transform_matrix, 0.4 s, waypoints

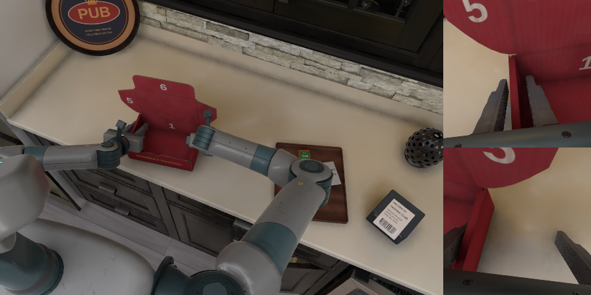R 676 -56 18, 46 8 -89, 14 -99 -1, 128. L 678 226 35, 83 4 -55, 4 -100 -1, 30. Base. Camera 14 -276 1151, 50 14 -85, 26 -96 -1
right matrix: 0.880 0.135 0.456 0.676 0.113 -0.991 0.075 -0.056 0.462 -0.015 -0.887 0.018; gripper: 0.128
left matrix: 0.552 0.036 0.833 0.678 0.009 -0.999 0.038 0.226 0.834 -0.013 -0.552 0.035; gripper: 0.030
base: 0.000 0.000 0.000

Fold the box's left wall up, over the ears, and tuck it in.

right matrix: 0.880 0.133 0.456 0.658 0.117 -0.991 0.063 -0.053 0.460 -0.002 -0.888 0.082
left matrix: 0.557 0.032 0.830 0.644 0.006 -0.999 0.034 0.226 0.830 -0.014 -0.557 0.095
